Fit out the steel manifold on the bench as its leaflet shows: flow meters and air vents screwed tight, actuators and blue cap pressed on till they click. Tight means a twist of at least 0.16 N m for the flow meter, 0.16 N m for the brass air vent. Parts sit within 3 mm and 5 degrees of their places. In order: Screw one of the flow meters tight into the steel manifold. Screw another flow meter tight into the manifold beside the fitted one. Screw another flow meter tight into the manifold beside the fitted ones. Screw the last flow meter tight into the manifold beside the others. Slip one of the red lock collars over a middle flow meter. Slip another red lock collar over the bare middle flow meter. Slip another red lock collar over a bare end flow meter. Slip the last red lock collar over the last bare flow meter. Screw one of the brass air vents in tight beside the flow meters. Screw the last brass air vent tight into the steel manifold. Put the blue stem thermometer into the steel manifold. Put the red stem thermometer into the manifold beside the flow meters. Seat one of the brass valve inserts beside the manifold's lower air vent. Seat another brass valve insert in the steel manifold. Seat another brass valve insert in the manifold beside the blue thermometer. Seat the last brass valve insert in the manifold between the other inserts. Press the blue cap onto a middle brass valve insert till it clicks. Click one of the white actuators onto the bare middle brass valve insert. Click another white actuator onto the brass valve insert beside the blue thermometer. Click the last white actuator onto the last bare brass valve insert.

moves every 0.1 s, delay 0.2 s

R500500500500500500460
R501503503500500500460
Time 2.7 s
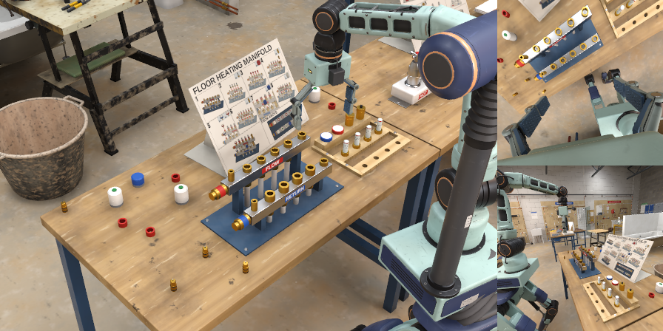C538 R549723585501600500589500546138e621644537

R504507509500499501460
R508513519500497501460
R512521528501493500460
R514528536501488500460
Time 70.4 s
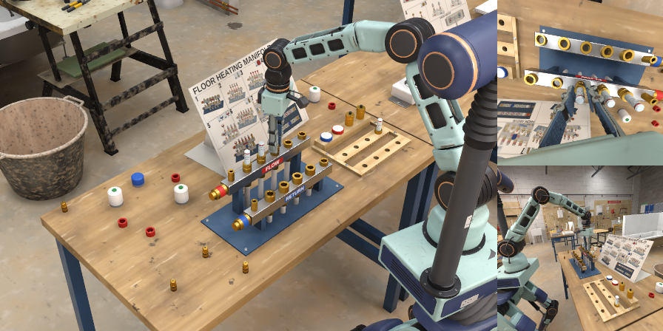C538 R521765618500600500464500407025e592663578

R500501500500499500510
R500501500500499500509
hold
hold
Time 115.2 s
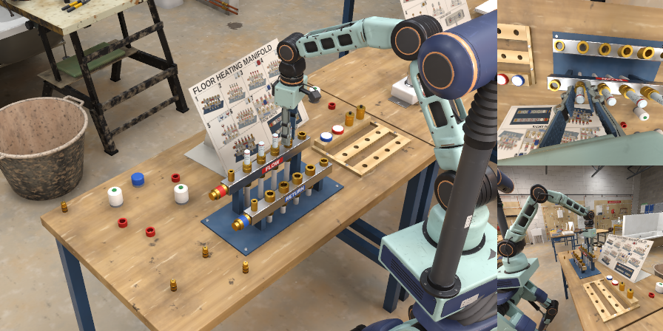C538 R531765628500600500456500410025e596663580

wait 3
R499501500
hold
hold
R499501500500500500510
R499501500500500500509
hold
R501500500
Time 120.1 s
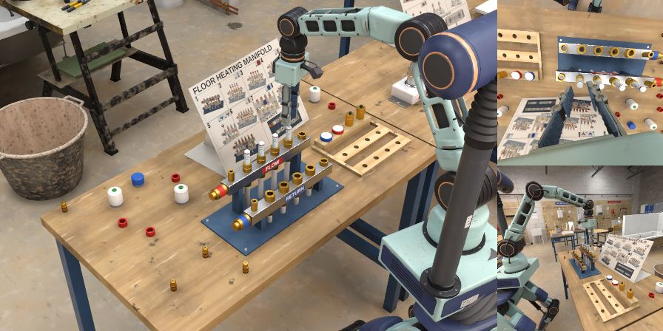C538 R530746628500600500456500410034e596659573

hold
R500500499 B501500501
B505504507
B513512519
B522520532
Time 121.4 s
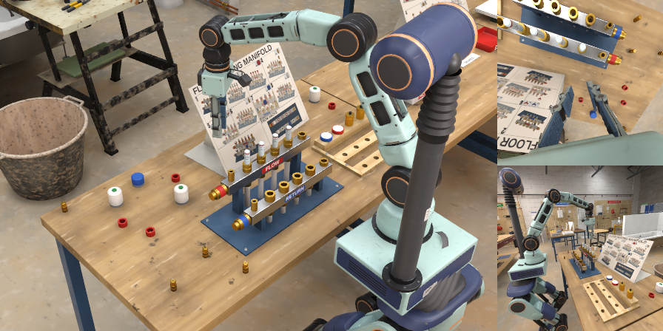C538 R476746608501600500480500402034e551659571

hold
hold
hold
hold
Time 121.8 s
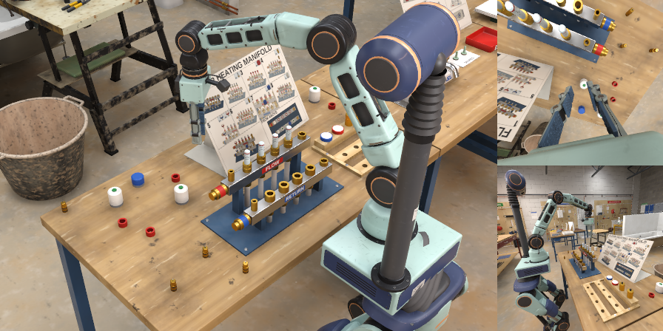C538 R469746604501600500483500401034e548659570

hold
hold
R497506503500499500507
R494513507500497500500
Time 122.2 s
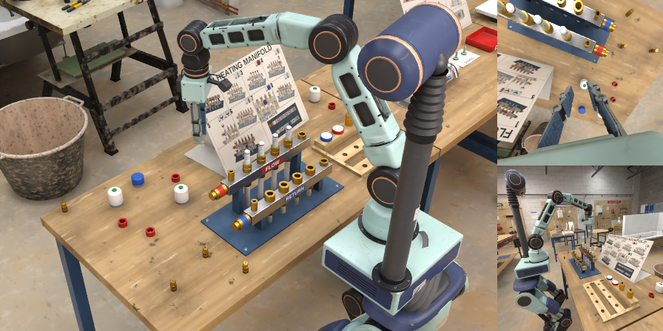C538 R469746604501600500483500401034e548659570

R488523513500489500500
R484531518500480500500
R480539521500472500500
R479543523500467501500
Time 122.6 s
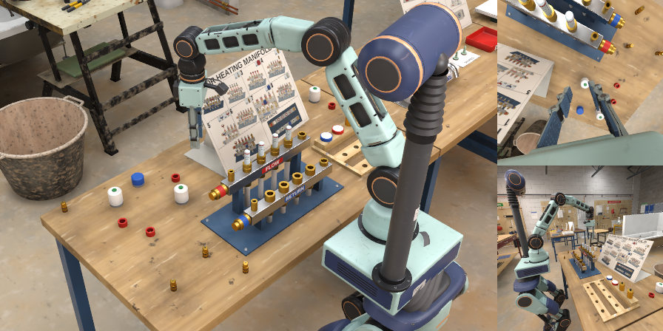C538 R465755609501600499500499400041e542665576

R478545524500464501500
R478545523500464501500
R479546523501464501500
R480545523501465502500
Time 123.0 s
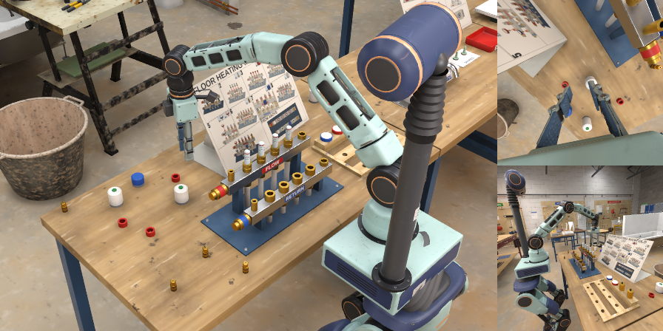C538 R455774619502600499550498413041e532680586

R482541520500470502500e486541519
R485538516500475501500e487539515
R490528510501486501500e491526508
R494518505501494501500
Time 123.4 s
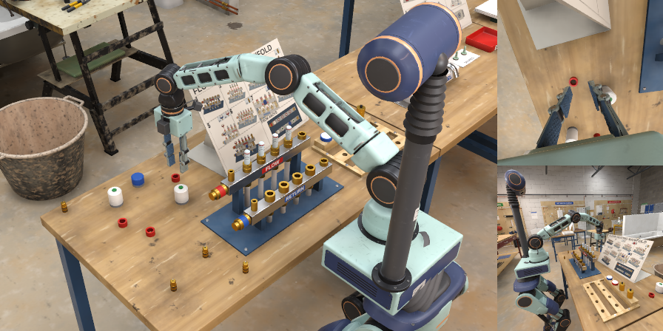C538 R448793628501600498583498445041e524699594

R497508503
R499503501
hold
hold
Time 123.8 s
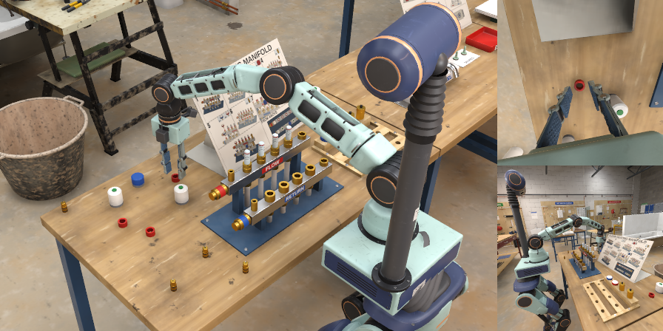C538 R446798629501600499586499450041e523703595

hold
hold
R501500500
hold
hold
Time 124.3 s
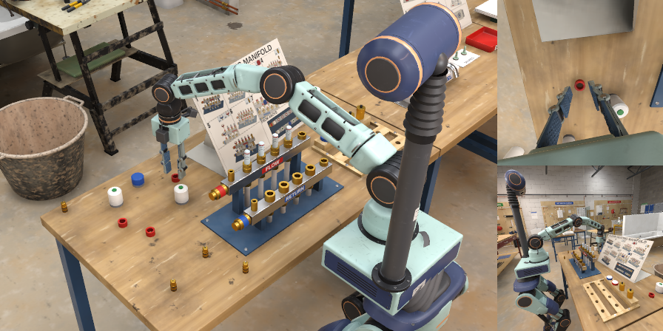C538 R446798629500600499586499449041e523703595

hold
R500505501
R500511501
R500513501
R500510500
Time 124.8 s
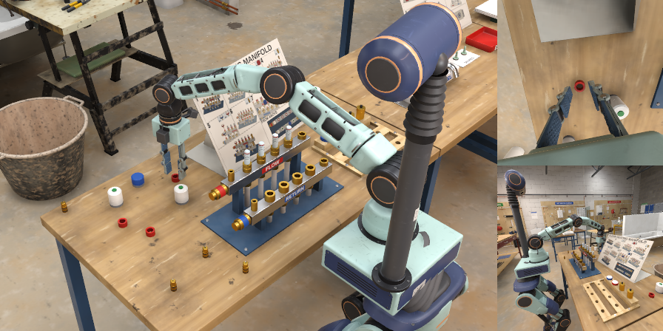C538 R446800629500600499586499449041e523704596

R500506500
hold
hold
R500500500500500500460
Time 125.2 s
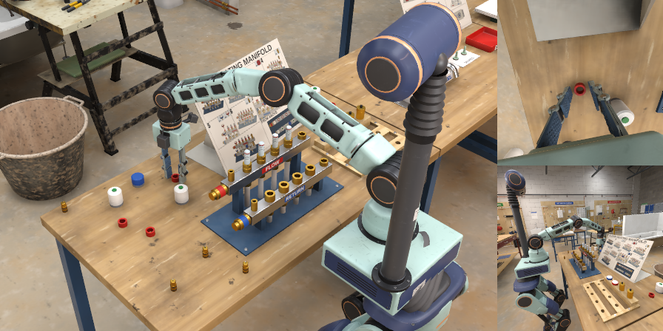C538 R446803629501600499586499449041e522705596

hold
hold
hold
hold
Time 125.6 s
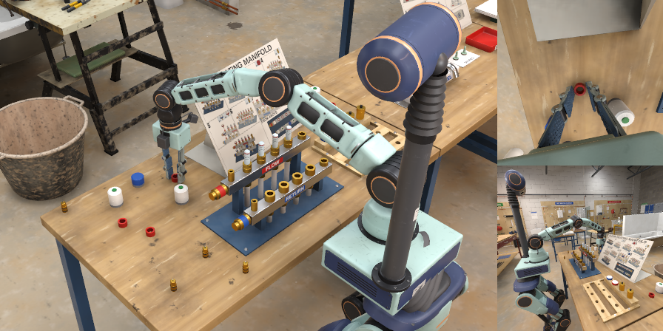C538 R446803629501600499586499449025e522705596

hold
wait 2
R501491500
R503481500
R510466499
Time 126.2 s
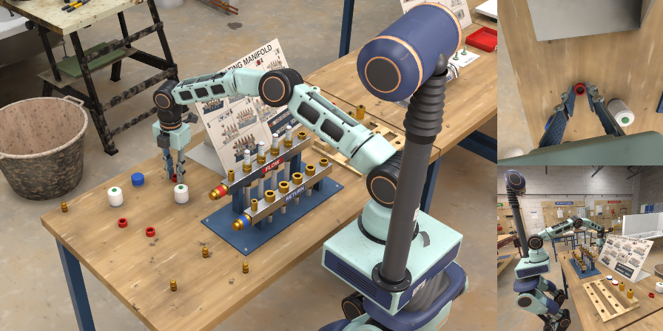C538 R446803629501600499586499449025e522704596

R518455497
R528451495
R536454494
R543457494e539454494
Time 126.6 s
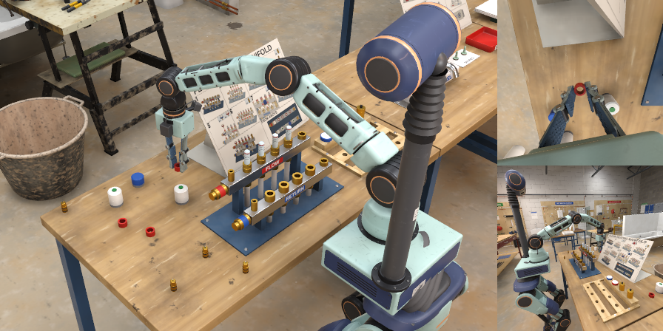C538 R452787629500600500586500449025e531689594

R547460493e542456491
R549464493e541460487
R550467493e541464482
R553469492e541467478
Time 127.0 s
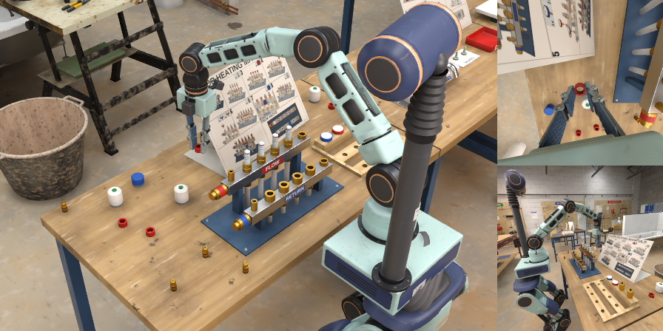C538 R471769626499600500586501449025e549668589

R554472492e540470474
R555475492e538473470
R556477492e535476467
R555481492e531480465
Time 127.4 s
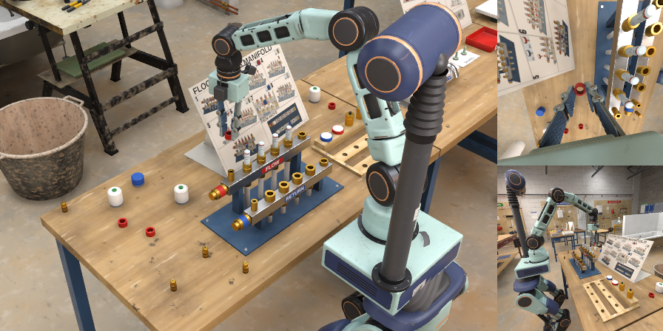C538 R494756623499600500586501449025e567654577

R551486493
R538494495
R523501497500500499500
R510504500
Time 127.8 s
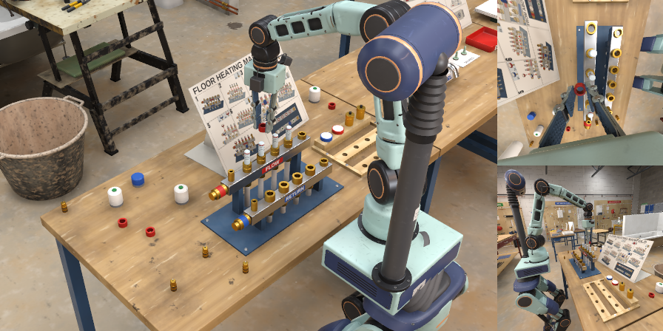C538 R517748619499600500586500449025e578647563

R503502500
hold
hold
R499504499500499500500
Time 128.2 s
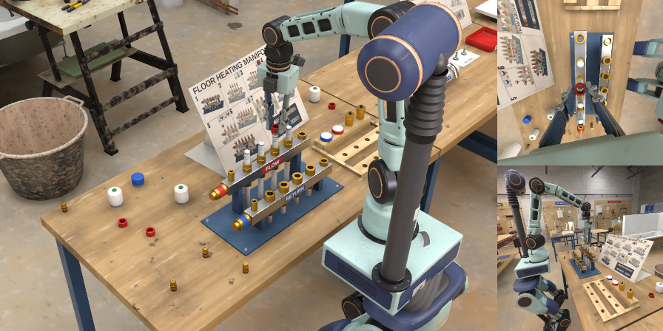C538 R521749619500600500586500449025e579647561

R499508498
R499509499
R500508500
R500512500
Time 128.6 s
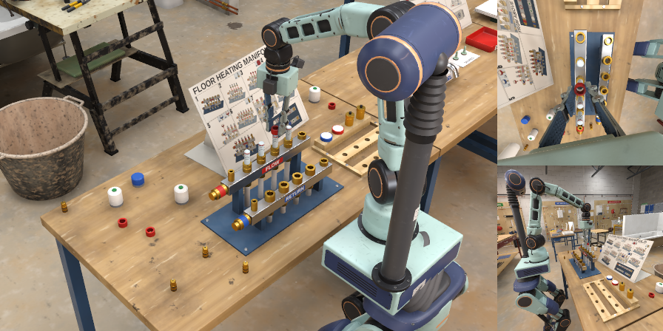C538 R521751618500600500587499450025e578647562

R500517500
R500518500
R501518500
R500514500
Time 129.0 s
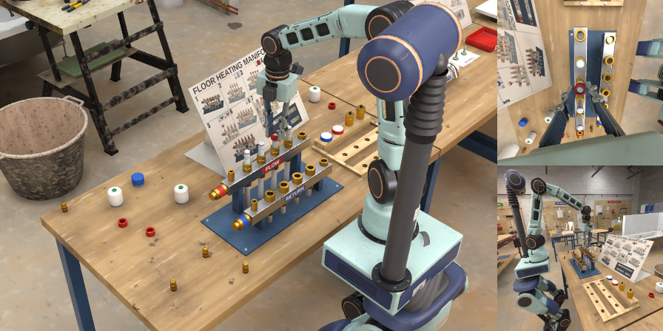C538 R521757618500600499587499450025e577648565

R500508500
R500504500
R500501500
hold
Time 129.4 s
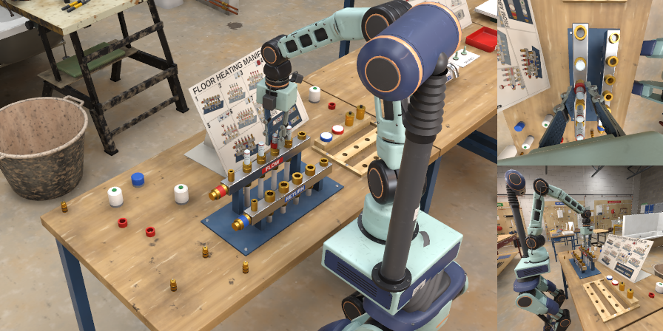C538 R521762618500600500587500450025e577648567

hold
R500500500500500500510
R500500500500500500508
hold
hold
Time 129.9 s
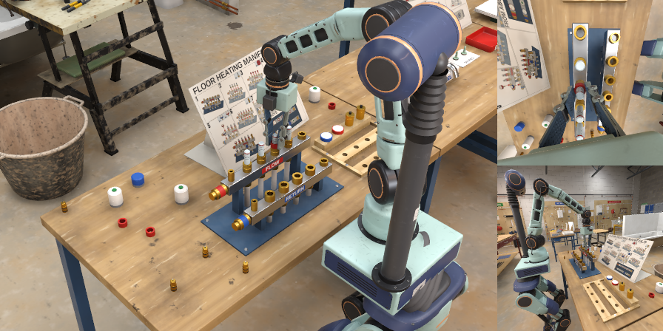C538 R521762618500600499587499450028e577648567

R500499500
hold
hold
hold
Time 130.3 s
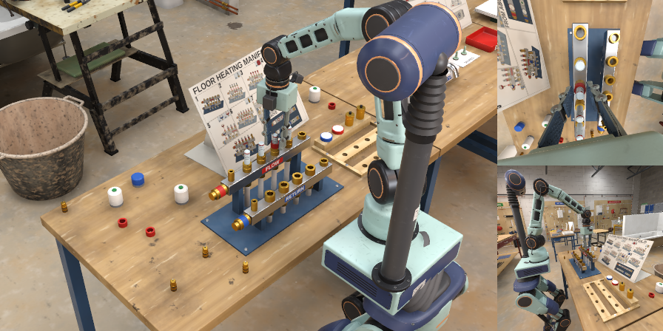C538 R521762618500600500587500450033e577648567

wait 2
R500492500
R500481500500501499508
R499466499
R494458497499499500500
R482462490499498500500
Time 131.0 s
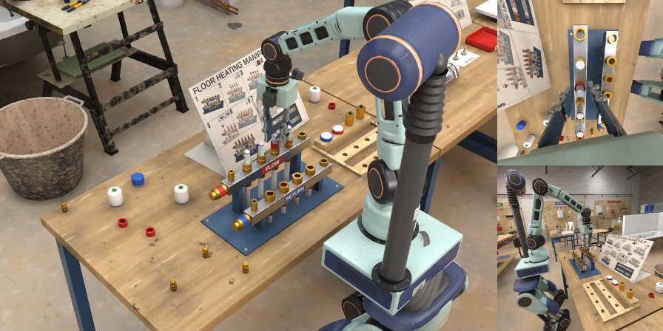C538 R521756618501600500586499449039e578647563

R468473482500497500500
R456489475500494500500
R450502472500492500500
R447511471499491500500e478510523
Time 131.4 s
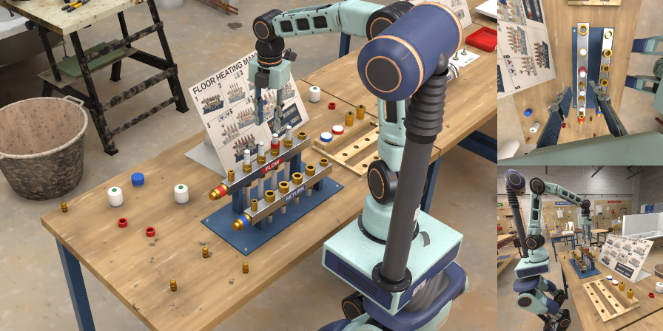C538 R511742613500600500588500452041e576647561

R448517471499491500500e474513524
R449521472500492501500e470515522
R450524472500492501500
R452526473500491501500
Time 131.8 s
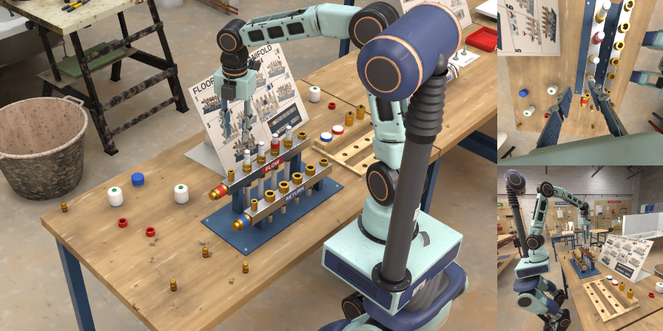C538 R488747600502600499593498465041e564653572

R452529473500491501500
R453531474500492501500
R455533475500492502500
R456536475500491502500
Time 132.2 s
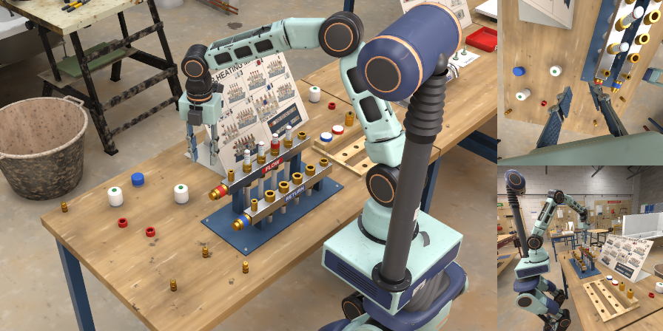C538 R467759588502600499597498477041e546663577

R457538476500491501500
R459541478500491501500e461537501
R463542480500492502500
R468545483500494502500
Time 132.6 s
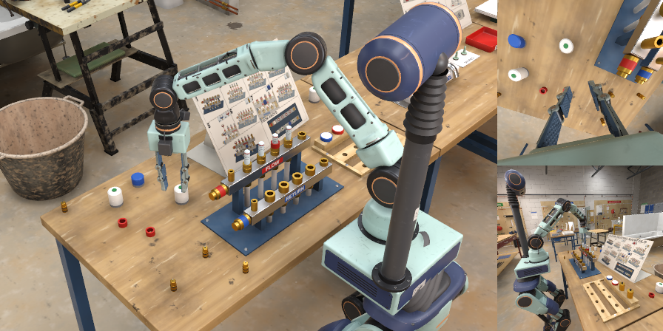C538 R448775577502600499599498490041e528678577

R474545487500495501500
R484537493
R493524498
R499510500
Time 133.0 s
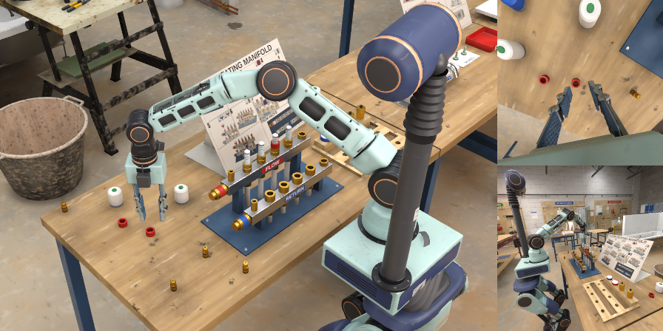C538 R435794570502600499600498499041e515693575

R500504501
hold
hold
R501505502500499501500
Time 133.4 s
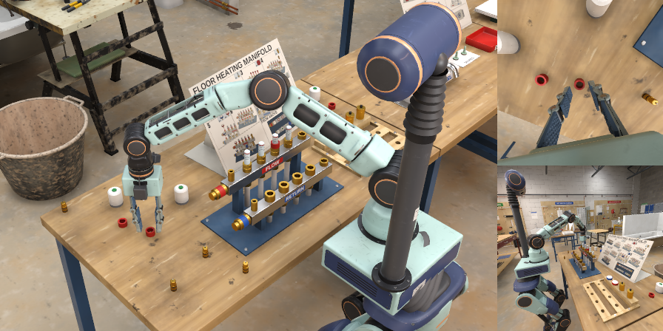C538 R434798570501600499600499499041e515694575

R501510504
R500512503
R500510501
hold
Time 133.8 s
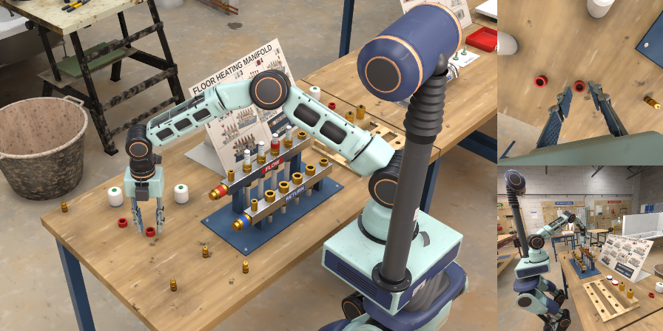C538 R435802571500600499600500499041e514695576

R500501500
hold
R499500500500500500460
hold
hold
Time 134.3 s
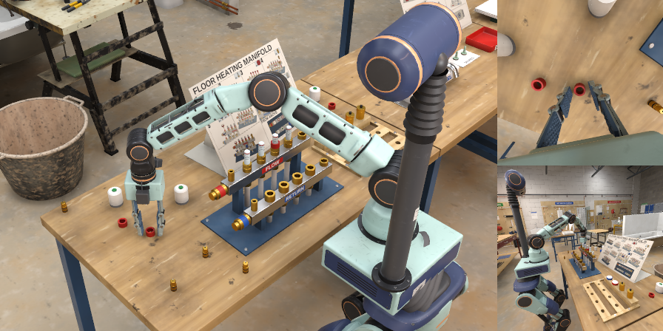C538 R435803571500600499600500499041e514696576

hold
hold
hold
hold
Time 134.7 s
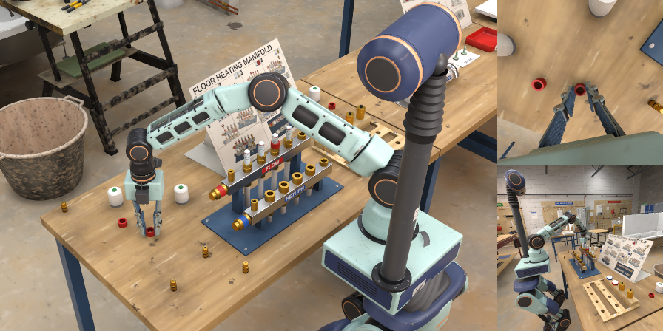C538 R435803571500600499600500500025e514696576

hold
R501492500
R502481500
R506465503e513481503
R511454506e519474505
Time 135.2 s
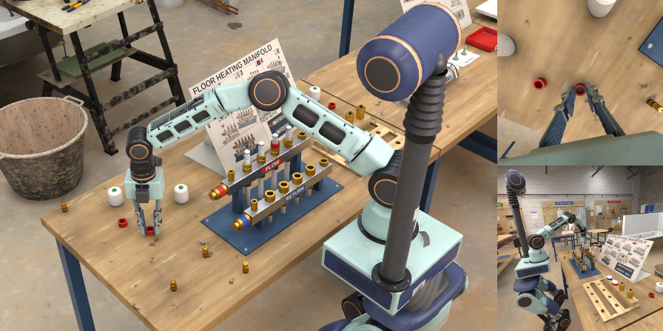C538 R435799571500600499600500499025e515693575

R519449510
R527450513
R535453517
R539458520
